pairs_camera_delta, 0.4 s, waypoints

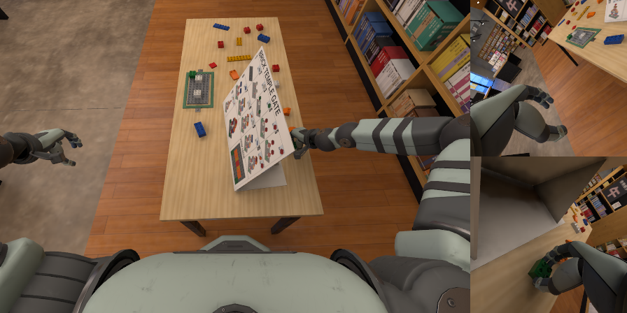R 229 -43 796, 0 47 88, -32 -83 45, 28, tips 13 19 105, 20 59 106, 5 60 105, -8 34 55. L -439 -9 552, 1 48 88, 18 86 -47, 44, tips 13 -11 104, 20 -68 105, 5 -67 105, -8 -34 55. Base. Head 0 62. Camera 1423, 0 -47 -88

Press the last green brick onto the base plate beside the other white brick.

R: position x=+0 y=+0 z=+0 grip=-17 thumb thumb_x=+2 thumb_y=+26 thumb_z=-8 index index_x=-2 index_y=-14 index_z=-3 middle middle_x=-1 middle_y=-13 middle_z=-5 ring ring_x=+0 ring_y=+0 ring_z=-3 | L: position x=+0 y=+0 z=+0 grip=+1 thumb thumb_x=+0 thumb_y=+0 thumb_z=+0 index index_x=+0 index_y=+0 index_z=+0 middle middle_x=+0 middle_y=+0 middle_z=+0 ring ring_x=+0 ring_y=+0 ring_z=+0 | base forward=+0 left=+0 turn_left=+0.0
